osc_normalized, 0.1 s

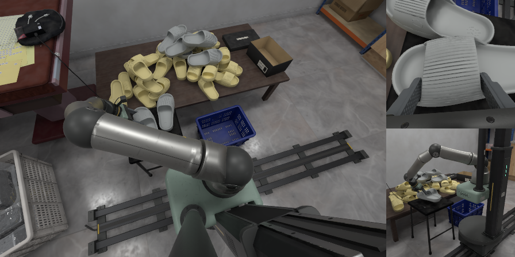R 470 307 533, 1 -57 -82, -96 -22 14, 81. Base. Camera -9 133 1271, 41 -12 -91, -29 -96 0

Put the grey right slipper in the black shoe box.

[0.001, 0.006, 0.157, 0.159, 0.046, 0.001, -0.30, 0.000, 0.000, 0.000]
